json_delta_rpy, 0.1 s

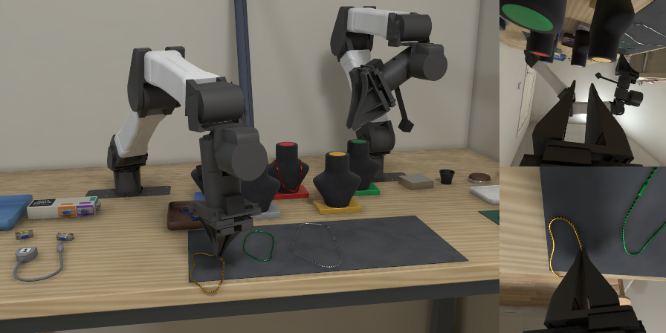R 478 -110 26, 7 4 -100, -32 95 2, 2. L 214 203 172, 17 -85 -50, 98 19 1, 21. Camera 1274 -144 389, -96 11 -27, 12 99 -2

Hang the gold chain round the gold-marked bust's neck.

{"right": {"position": {"x": -1.4, "y": 0.8, "z": 13.0}, "rotation": {"roll": 0.2, "pitch": -0.4, "yaw": 0.0}}}
